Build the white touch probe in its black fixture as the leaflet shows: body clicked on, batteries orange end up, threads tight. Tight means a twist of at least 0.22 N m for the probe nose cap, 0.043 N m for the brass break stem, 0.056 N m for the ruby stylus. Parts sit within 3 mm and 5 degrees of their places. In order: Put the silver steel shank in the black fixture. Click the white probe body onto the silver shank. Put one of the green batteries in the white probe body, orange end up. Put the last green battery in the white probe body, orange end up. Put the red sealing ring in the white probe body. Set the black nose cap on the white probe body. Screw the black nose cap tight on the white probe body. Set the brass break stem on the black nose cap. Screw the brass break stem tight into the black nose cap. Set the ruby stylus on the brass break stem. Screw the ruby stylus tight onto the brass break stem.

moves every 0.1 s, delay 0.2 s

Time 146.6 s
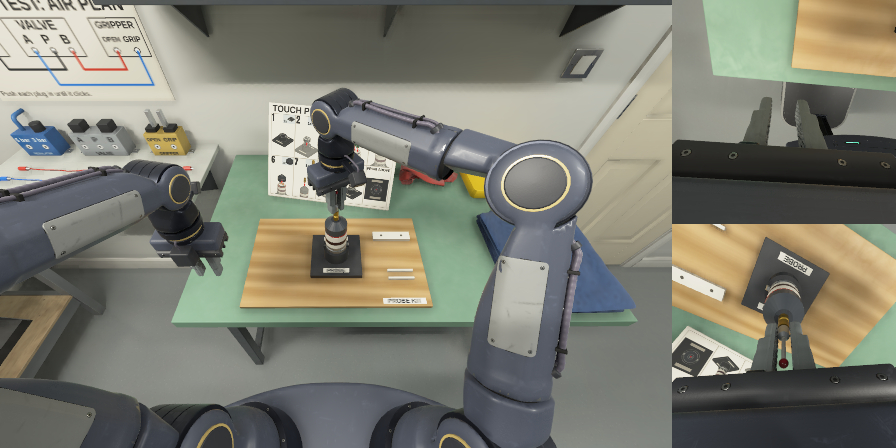C548 R503618367500600500415500448013e561554314 L438625329500600500600500501025e424535259 E500549

hold
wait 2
R501499499500523500500
R501499499500547500500
R500499499500556500500
R500499499500555500500
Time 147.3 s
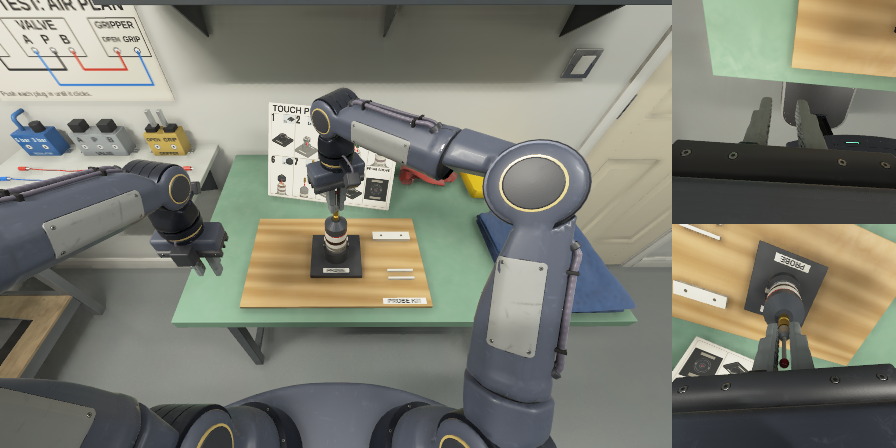C548 R503618367500600499405500469011e560554313 L438625329500600500600500501025e424535259 E500549

R500499499500555500500
R501499499500556499500
R501499499500557499500
R501499499500556500500
R501499499500557500500
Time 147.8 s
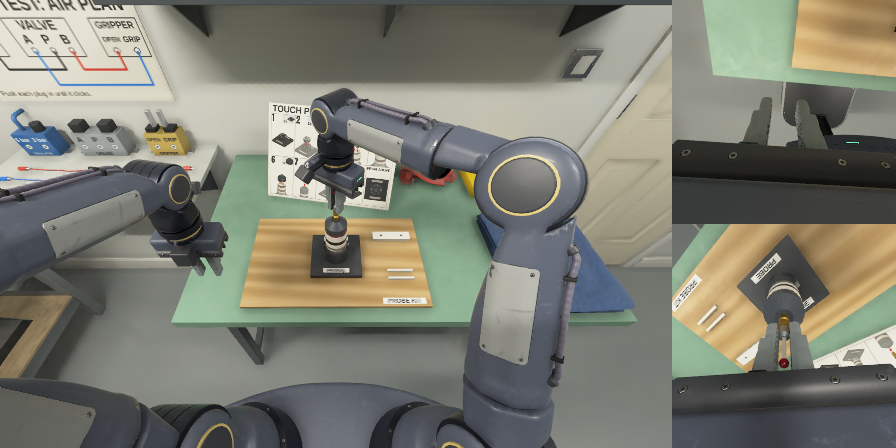C548 R503618367500600500425500566011e556550310 L438626329500600500600500501025e424535259 E500549

R500499499500557500500
R500499499500557500500
R501499499500555500500
R501499499500556500500
R501499499500557500500
